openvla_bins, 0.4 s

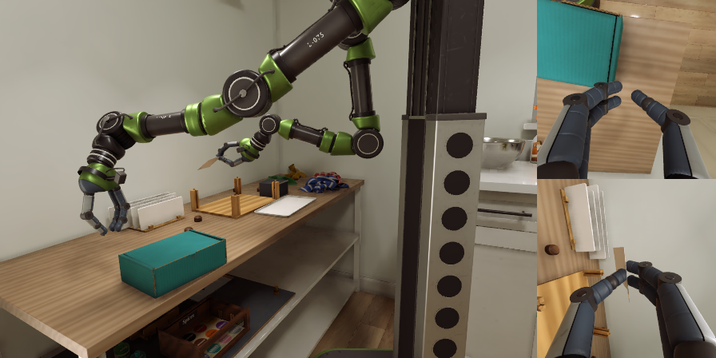R -181 -88 1288, -92 19 34, -23 -97 -9, 0, tips 0 -7 145, 12 6 146, -12 6 146. L -379 113 791, 14 98 11, -53 17 -83, 12, tips 0 15 146, 12 -14 147, -12 -14 146. Base. Camera 407, -3 -98 -18

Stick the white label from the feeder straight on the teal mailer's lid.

120 161 60 131 132 133 1 128 128 128 128 128 128 128 128 128 128 128 128 128 128 128 26 128 128 128 128 128 128 128 128 128 128 128 128
